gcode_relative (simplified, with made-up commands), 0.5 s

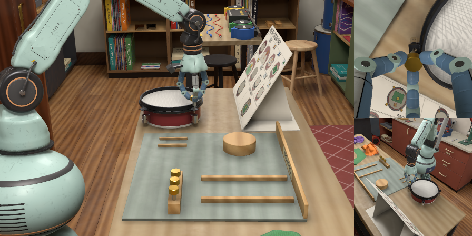R 241 -481 966, 0 -2 -100, 99 14 0, 19, tips 0 -17 146, 16 9 146, -15 8 146. Base. Camera -1341 -509 1538, 92 5 -38, 4 -100 -3

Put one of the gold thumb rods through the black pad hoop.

G91 G1 X1.6 Y-1.1 Z-4.2 A0.0 B0.0 C0.0 S4.5
